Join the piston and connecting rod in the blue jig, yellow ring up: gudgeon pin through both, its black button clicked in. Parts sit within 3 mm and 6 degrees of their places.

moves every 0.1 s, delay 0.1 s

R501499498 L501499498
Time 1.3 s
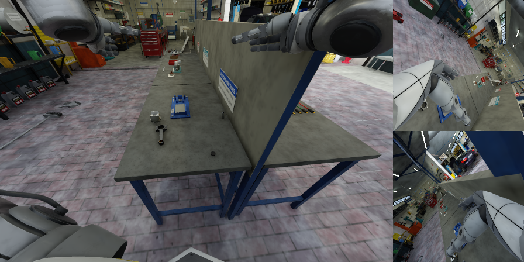C540 R532509353423522560563511577104t509490633i525612635m507613635r489613631e623543283 L439511374541518589588466466104t509510633i525388635m507387635r489387631e370499277 E519540

B497503500
B490512500
B481524500
B472535500
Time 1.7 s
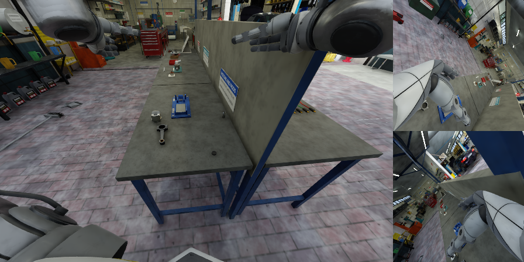C541 R532510352423522560563511577104t509490633i525612635m507613635r489613631e622542283 L439511374541518589588466466104t509510633i525388635m507387635r489387631e369499276 E519540

B466542500
B462546501
B463545501
L502499500 B467541500
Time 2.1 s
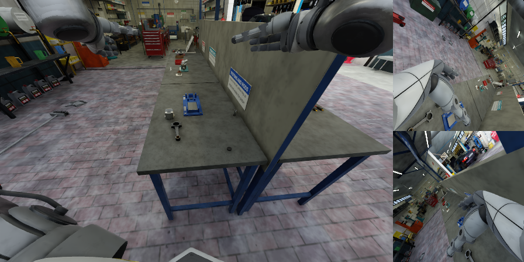C540 R532509352423522560563511577104t509490633i525612635m507613635r489613631e624543283 L439512374542518589587465466104t509510633i525388635m507387635r489387631e370499277 E519540

B474533500
B482522500
B491510500
B498504496
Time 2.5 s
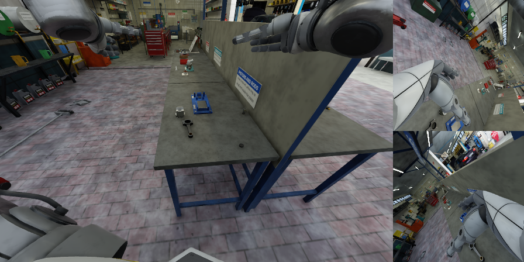C540 R532509353423522560563511577104t509490633i525612635m507613635r489613631e626543284 L440512374542518589587465466104t509510633i525388635m507387635r489387631e373498277 E519540

B501504489
B501508480
B500512472
B499515463
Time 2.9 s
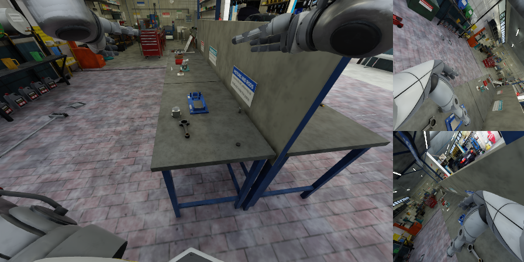C541 R532509353423522560563511577104t509490633i525612635m507613635r489613631e622543284 L439511374541518589588466466104t509510633i525388635m507387635r489387631e369498275 E519540

B500518455
B501521447
B501524440
B501527433
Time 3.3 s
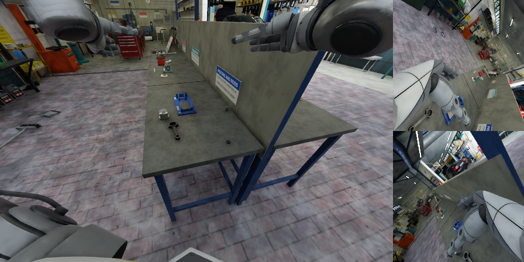C540 R532509353423522560563511577104t509490633i525612635m507613635r489613631e622543286 L439511374542518589588466466104t509510633i525388635m507387635r489387631e370499274 E519540

B501529428
B501530424
B501532421
B502533418
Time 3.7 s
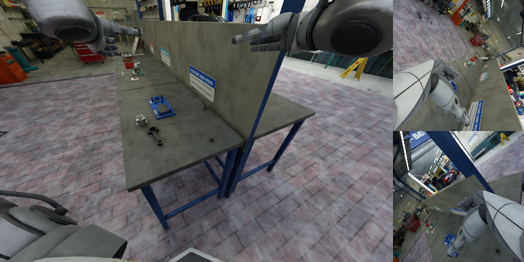C540 R532509352423522560563511577104t509490633i525612635m507613635r489613631e623543283 L439511374542518589588466466104t509510633i525388635m507387635r489387631e370499277 E519540

B502534416
B502534414
B502534415
B502534416
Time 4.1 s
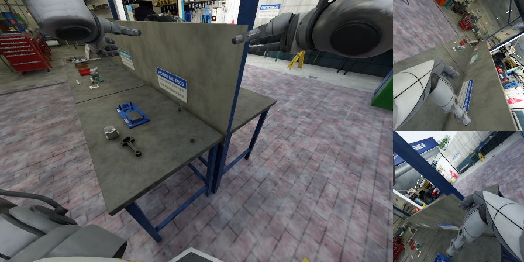C541 R532509353423522560563511577104t509490633i525612635m507613635r489613631e623543287 L439512374541518589588466466104t509510633i525388635m507387635r489387631e370499272 E519540

B502533417
B501532420
B501531424
B501529429
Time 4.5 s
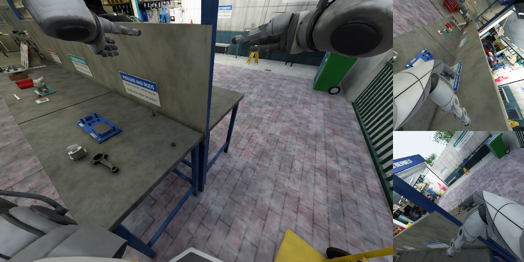C541 R532509353423522560563511577104t509490633i525612635m507613635r489613631e623543286 L439512374541518589588466466104t509510633i525388635m507387635r489387631e370499273 E519540

B502527434
B501524440
B501521447
B500518455
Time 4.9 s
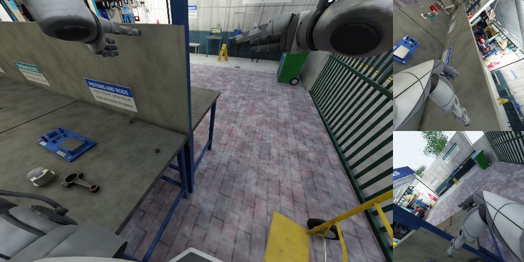C541 R532509352423522560563511577104t509490633i525612635m507613635r489613631e623543283 L439512374541518589588466466104t509510633i525388635m507387635r489387631e370499276 E519540

B500515463
B500512470
B500508480
B500504489
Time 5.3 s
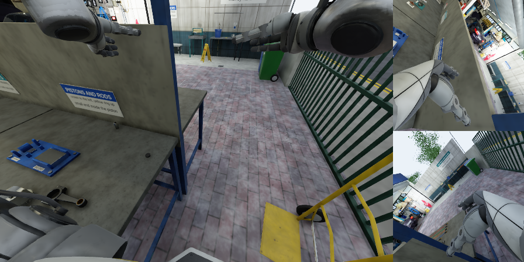C541 R532509352423522560563511577104t509490633i525612635m507613635r489613631e623543283 L439511374541518589588466466104t509510633i525388635m507387635r489387631e370499277 E519540

hold
R501499498
hold
hold
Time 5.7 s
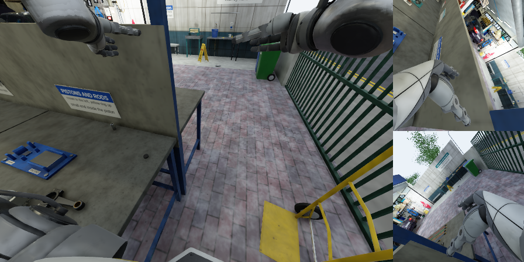C540 R532509353423522560563511577104t509490633i525612635m507613635r489613631e623543283 L439511374541518589588466466104t509510633i525388635m507387635r489387631e370499277 E519540

hold
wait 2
E501500
E515500
E543500
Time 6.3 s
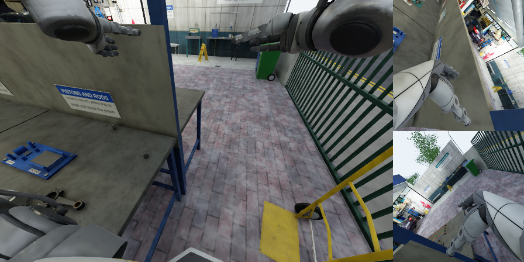C540 R532509353423522560563511577104t509490633i525612635m507613635r489613631e623543283 L439511374542518589588466466104t509510633i525388635m507387635r489387631e370499277 E519540

E578500
E610500
E631500
E637500
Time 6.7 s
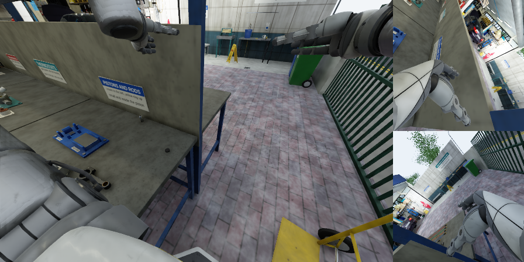C540 R571509335446522581584511553104t509490633i525612635m507613635r489613631e635543240 L490511385568518571572466440104t509510633i525388635m507387635r489387631e393499315 E537540

E627500
E603500
E567500
hold
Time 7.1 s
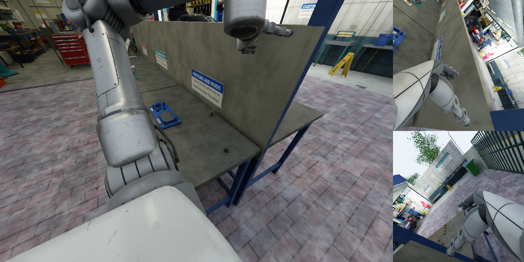C540 R615509285493522597599511504104t509490633i525612635m507613635r489613631e625543170 L570511368594518529533466412104t509510633i525388635m507387635r489387631e451499354 E567540

hold
hold
hold
hold
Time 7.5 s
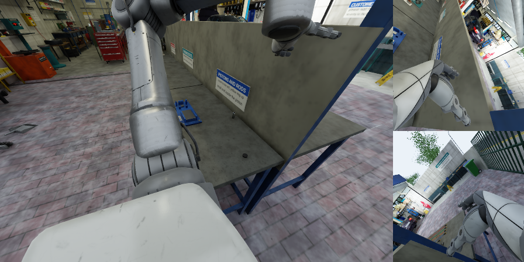C540 R620509275501522598599511496104t509490633i525612635m507613635r489613631e620543160 L581511362596518521526466410104t509510633i525388635m507387635r489387631e461499358 E571540

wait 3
Lr499517501
Lr499546491
Li501500500r500565460
Lr501548443
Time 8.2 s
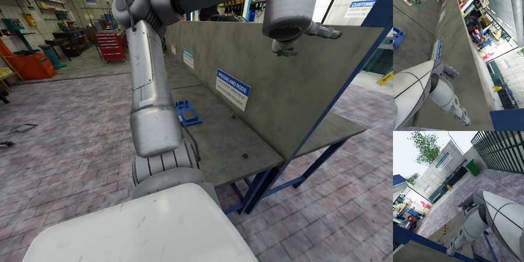C540 R620509275501522598599511496104t509490633i525612635m507613635r489613631e620543160 L581511362596518521526466410104t509510633i525388635m507387635r488437619e461499358 E571540

Lr502520454
hold
Lr500500494
Lr500500498
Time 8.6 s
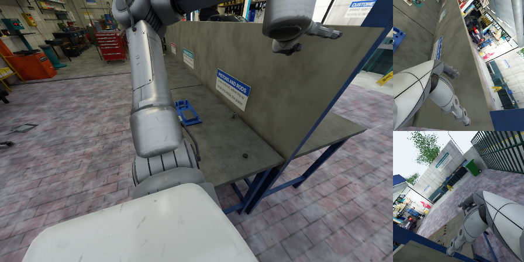C540 R620509275501522598599511496104t509490633i525612635m507613635r489613631e620543160 L581511362596518521526466410104t509510633i526388635m507387635r489457573e461499358 E571540

Le500494495
Le498489491
Lt500498501i500501500e497486488
L496501499500500503500t501494501i500504501m500504500
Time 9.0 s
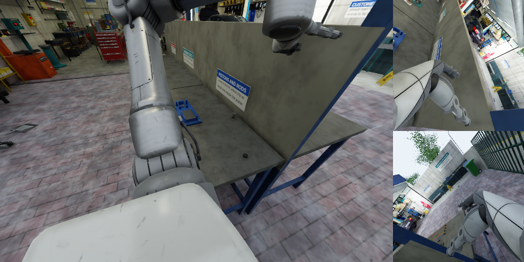C540 R620509275501522598599511496104t509490633i525612635m507613635r489613631e620543160 L581511362596518521526466410104t509510633i526388635m507387635r489457572e460496355 E571540

L491505502501499507500i500506501m500507500e497496496
L482512507501497513500t501492500i500506500m500505500
L473518510502496520500t501494500m500505500
L467524513502495526500i500503500m500505500
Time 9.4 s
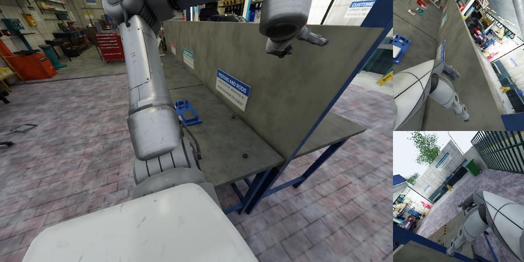C540 R620509275501522598599511497104t509490633i525612635m507613635r489613631e620543161 L576516364592530524533471410091t510501635i526395636m506393635r489457572e459496355 E571540

L465527514502495528500t500501499i500503500
L464529515502495529500t500497500i500503500
L463529516501495529500t500485501i499508501m500507500r500500497
L463529516500496528500t500498500i500501500m500502500r500500499
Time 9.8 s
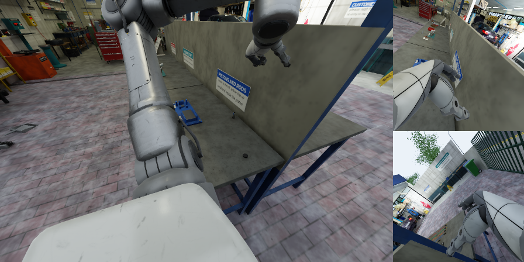C540 R620509275501522598599511497104t509490633i525612635m507613635r489613631e620543160 L559531371569566531547491412079t511495634i525400636m506400635r489457571e455500356 E571540

L463529516500496527500t499504499i500498499m500499500
L463530516499497527500i500496499r500500502
L462531517498497527500i500498500r500500501
L463531517497497526500
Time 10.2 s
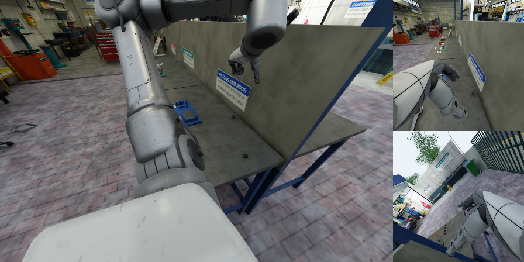C540 R620509275501522598599511497104t509490633i525612635m507613635r489613631e620543160 L543544379538587531551509414084t510499634i525398635m506399635r489457571e452498354 E571540

L463531517496498524500
L464531517495498524500
L464531516495498523500
L464531517494499523500
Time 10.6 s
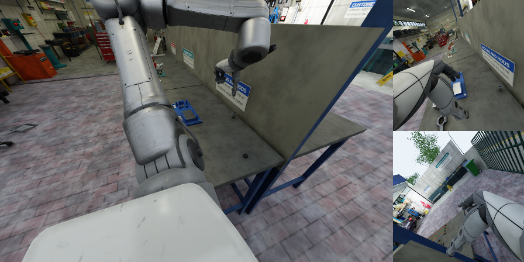C540 R620509275501522598599511496104t509490633i525612635m507613635r489613631e620543160 L527558386506596526548520414085t510499634i525398636m506399635r489457571e452496352 E571540

L464532517493499522500
L465532517492499521500
L465532517491499521500
L464532517489499520500
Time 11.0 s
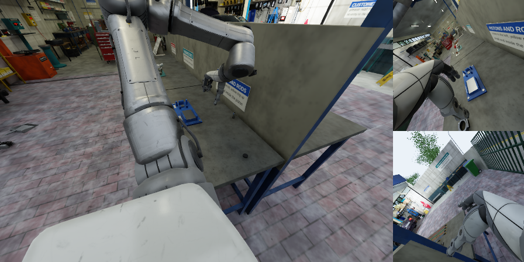C540 R620509275501522598599511496104t509490633i525612635m507613635r489613631e620543160 L511572393475596514542523412085t510499634i525398636m506399635r489457571e455496353 E571540

L464533518488498520500
L464533518488498519500
L464533518487499518500
L464533518486499518500
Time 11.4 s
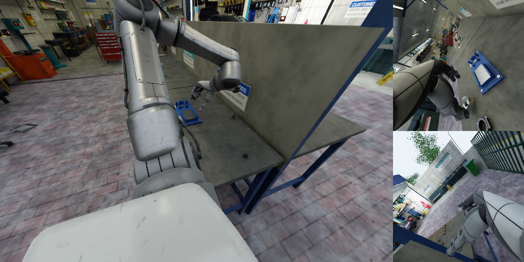C540 R620509275501522598599511496104t509490633i525612635m507613635r489613631e620543160 L495586401449586496538518409085t510499634i525398636m506399635r489457571e458502359 E571540

L463534518485498518500
L464534516485497516500
L465534514486498515500
L467533510488498512500
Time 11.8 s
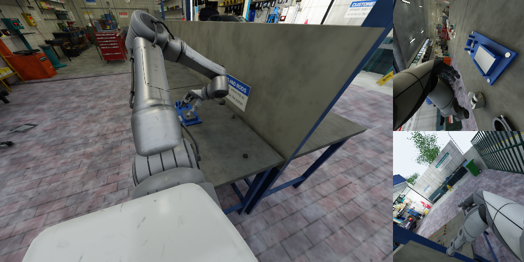C540 R620509275501522598599511496104t509490633i525612635m507613635r489613631e620543160 L479600407431568476538506408085t510499634i525398636m506399635r489457571e460515367 E571540

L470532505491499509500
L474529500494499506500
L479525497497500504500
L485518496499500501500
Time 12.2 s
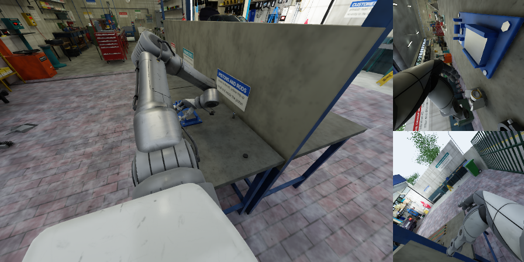C540 R620509275501522598599511496104t509490633i525612635m507613635r489613631e620543160 L468613408425558468540500408085t510499634i525398636m506399635r489457571e459524370 E571540

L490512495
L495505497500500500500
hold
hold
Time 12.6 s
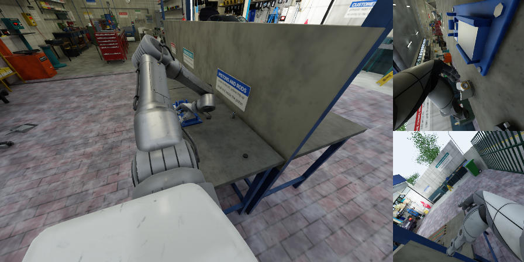C540 R620509275501522598599511496104t509490633i525612635m507613635r489613631e620543160 L466616407425557467540500408085t510499634i525398636m506399635r489457571e459525371 E571540

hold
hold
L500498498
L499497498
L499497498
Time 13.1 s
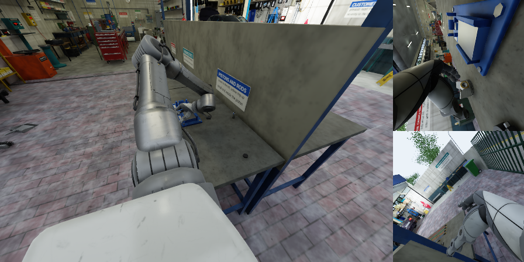C540 R620509275501522598599511496104t509490633i525612635m507613635r489613631e620543160 L466616407425557467540500408085t510499634i525398636m506399635r489457571e459525370 E571540

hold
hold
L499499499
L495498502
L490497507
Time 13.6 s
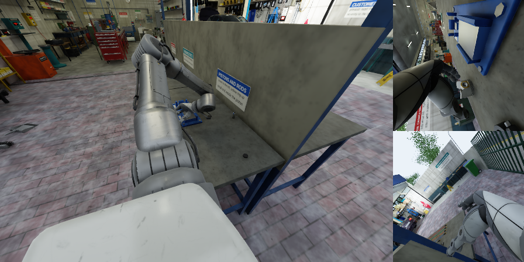C540 R620509275501522598599511496104t509490633i525612635m507613635r489613631e620543160 L465616407425557467540500408085t510499634i525398636m506399635r489457571e459524370 E571540

L481496513
L474497517
L471501515
L471508507
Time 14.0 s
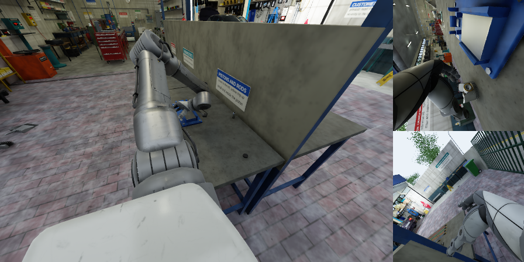C540 R620509275501522598599511497104t509490633i525612635m507613635r489613631e620543160 L457615413425557467540500408085t510499634i525398636m506399635r489457571e459521369 E571540

L473515498
L475518492
L479517490
L483513492t500497500i500501500m500502500
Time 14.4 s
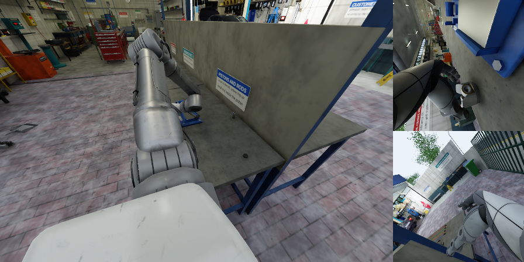C540 R620509275501522598599511497104t509490633i525612635m507613635r489613631e620543160 L446622413425557467540500408085t510499634i525398636m506399635r489457571e459522369 E571540

L489508494t501494500i500504500m500505500
L493505496t501494500
Lt501494500i500504500m500505500
Lt501494501i500504500m500505500
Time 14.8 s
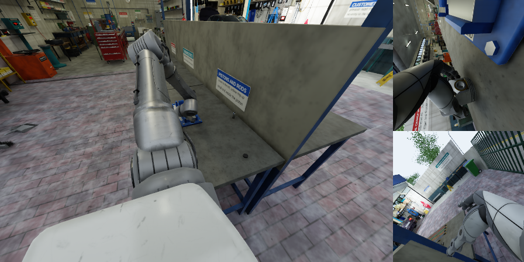C540 R620509275501522598599511496104t509490633i525612635m507613635r489613631e620543160 L442626411425557467540500408075t511494634i525402636m506403635r489457571e458522369 E571540

Lt501495501i500504500m500505500
Lt501495500i500504500m500505500
Li500504500m501500500
Lt500502500i500504500
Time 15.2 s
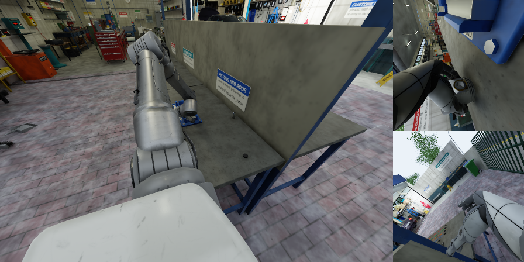C540 R620509275501522598599511496104t509490633i525612635m507613635r489613631e620543160 L442626411425557467540500408065t512488634i525407636m507407635r489457571e458522369 E571540

Lt500499500i501500500m500501500
Lt501480498i500508500m500510499r500499498
Lt503461492i499517499m499519496r500500497
Lt505450485i498525497m499525494r500500497
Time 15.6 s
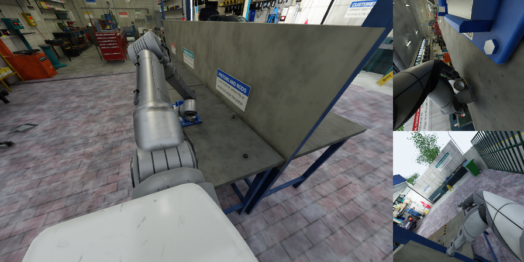C540 R620509275501522598599511496104t509490633i525612635m507613635r489613631e620543160 L442626411425557467540500408062t512487634i526408636m507409635r489456570e458522369 E571540

Lt505452485m499525493r500500497
Lt505451484i498527496m499527493r500500497
Lt505451484r500500497
Lt505451484r500500497
Lt505451484r500499497
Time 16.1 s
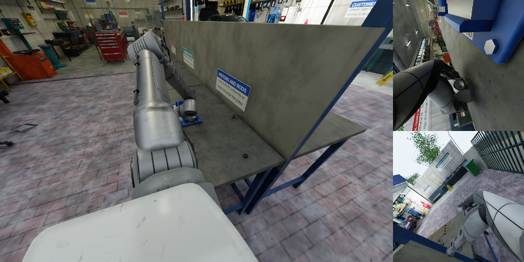C540 R620509275501522598599511496104t509490633i525612635m507613635r489613631e620543160 L442626411425557467540500408060t513485634i526408636m507409635r489456565e458522369 E571540

Lt505451483r500499497
L500498498t505451483
L500491498t505451483r500499498
L499482499t505451484
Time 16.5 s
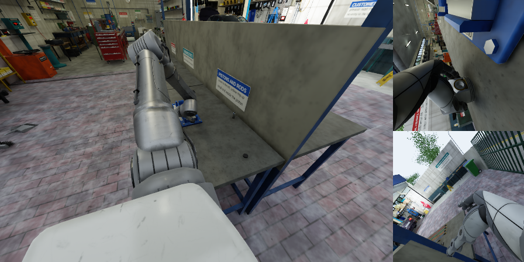C540 R620509275501522598599511496104t509490633i525612635m507613635r489613631e620543160 L442625411425557467540500408060t513485634i526408636m507409635r489455562e459521369 E571540

L499468500501500499500t505451484r500499499
L500458501502499499500t505451484r500499499
L503457505506497497500t505451483
L504463511510494495500t505451483
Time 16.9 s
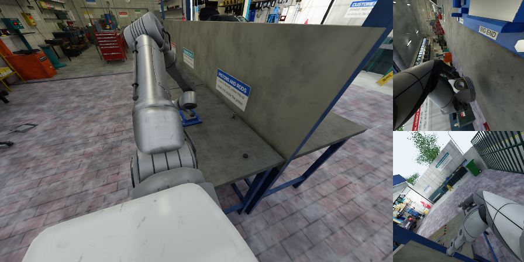C540 R620509275501522598599511496104t509490633i525612635m507613635r489613631e620543160 L443610412427560469541503409060t513485634i526408636m507409635r489454560e462508364 E571540

L506474518514490492500t505451483
L508483523517487491500t505451484
L510490526520485490500t505451484
L511494527522484490500t505451484
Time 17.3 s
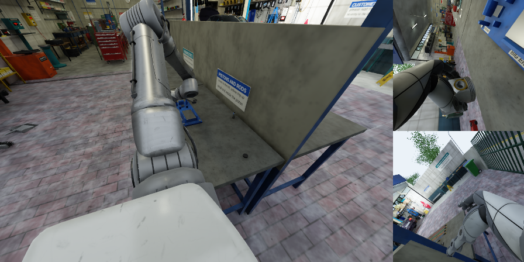C540 R620509275501522598599511496104t509490633i525612635m507613635r489613631e620543160 L446604420438573472555515418060t513485634i526408636m507409635r489454560e462505362 E571540

L512495527523483491500t505451483i497527495
L512496527522482491500t505451483
L512496528522482492500t505451484m500527493
L511496528522482492500t505451484
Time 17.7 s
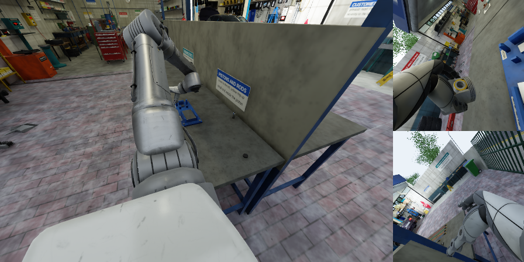C540 R620509275501522598599511496104t509490633i525612635m507613635r489613631e620543160 L453603434457589486579530446060t513486634i526409635m507409635r489454560e460513366 E571540

L511497527522482492500t505451484i498527496
L512497527521482492500t505450483
L512497527521483492500t505450483
L512497526521483492500t505450483
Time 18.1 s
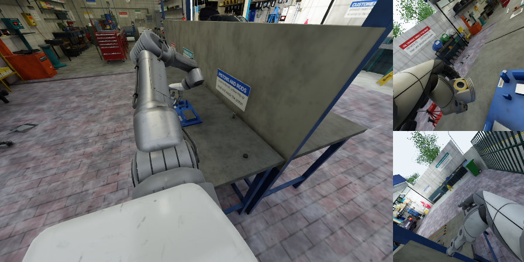C540 R620509275501522598599511496104t509490633i525612635m507613635r489613631e620543160 L459602447469595505593531478060t513486634i526409636m508409635r489454560e459525370 E571540

L512497526522483491500t505451484
L513498526522483491500t505451484
L513498526523483491500t505451484
L513499525524484491500t505450483
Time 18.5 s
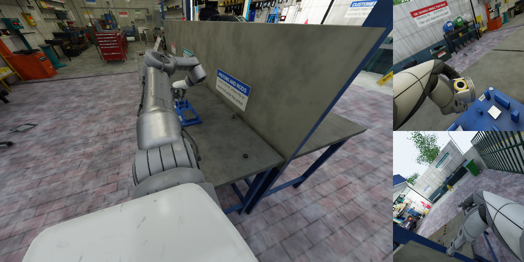C540 R620509275501522598599511496104t509490633i525612635m507613635r489613631e620543160 L464602458477594524597522507060t513486634i526409636m508409635r489454560e461536374 E571540

L512501523523486492500t505450483
L510504520520488493500t505451484
L508507515516491495500t505451484
L506509510512494497500t505451484
